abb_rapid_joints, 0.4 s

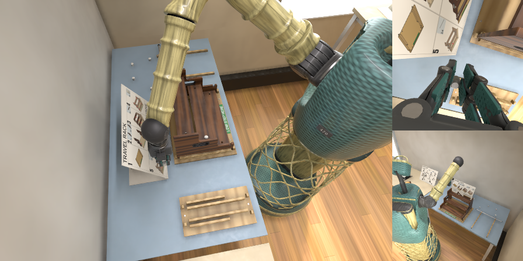R joints 140 31 13 107 131 44 -32, 716 -335 236, 2 0 -100, -87 48 -2, 16. Torso joints 679. Base. Camera 823 10 1059, -31 -39 -87, -78 63 0
MoveAbsJ [140.2,31.1,13.3,107.5,130.5,44.3,-31.6], vmax, fine, tool0;
g_MoveTo 16.3;
Set_torso [678.7];
Set_base [0.0,0.0,0.0];

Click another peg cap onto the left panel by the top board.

MoveAbsJ [152.2,35.4,6.9,117.3,128.5,46.4,-31.7], vmax, fine, tool0;
g_MoveTo 7.4;
Set_base [-0.1,0.0,0.0];
